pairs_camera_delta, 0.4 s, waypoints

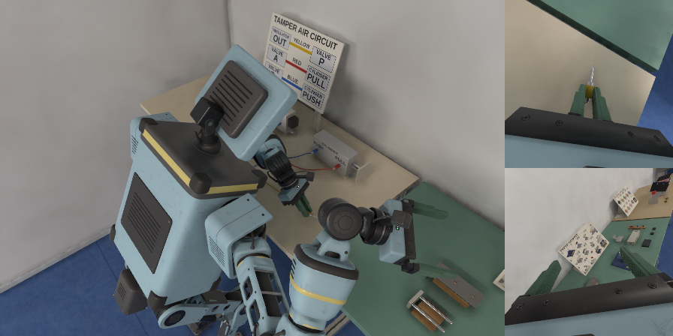R 364 143 702, 97 24 7, -16 82 -55, 110. L 190 151 1284, 50 80 34, -57 60 -57, 14. Base. Camera 1065, -4 -71 -70

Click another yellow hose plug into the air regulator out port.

R: position x=+0 y=+0 z=+0 | L: position x=-39 y=-69 z=+35 rotation rx=-0.5 ry=-4.2 rz=-3.6 grip=-13 | base forward=+0 left=+0 turn_left=+0.0
